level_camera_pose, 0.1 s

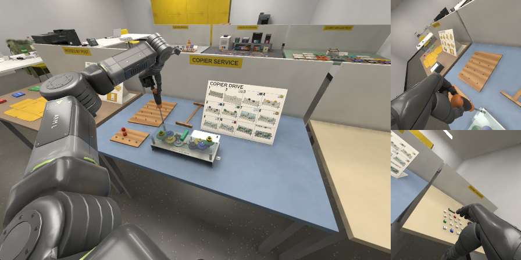R 566 367 -19, 24 91 35, 51 -42 75, 96, tips 15 -12 123, 21 106 124, 4 106 125, -13 107 122, -28 104 102. L -198 296 650, 1 100 0, 76 0 -64, 12, tips 15 -26 124, 15 -61 126, 7 -45 62, -11 -43 56, -22 -42 51. Base. Head 37 38. Camera 589, -2 64 77, 100 3 0
R641592245524591535551458575096t500500500i500500500m500500500r500500500l500500500 L451574413501600500576500436012t500500500i500500500m500500500r500500500l500500500 B500500500 E500500

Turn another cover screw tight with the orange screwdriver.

L450575412500600500595500469000t501490498i501510497
